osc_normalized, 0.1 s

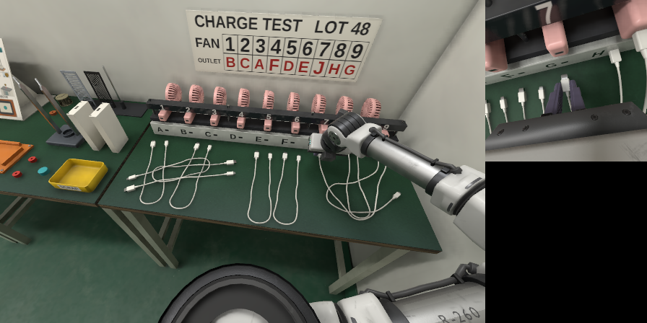R 732 -279 824, 49 -10 -86, -19 -98 0, 15. Base. Camera 248 -3 1344, 66 -2 -75, -4 -100 0

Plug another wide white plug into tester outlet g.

[0.016, -0.009, -0.015, 0.000, 0.000, 0.000, 1.00, 0.000, 0.000, 0.000]
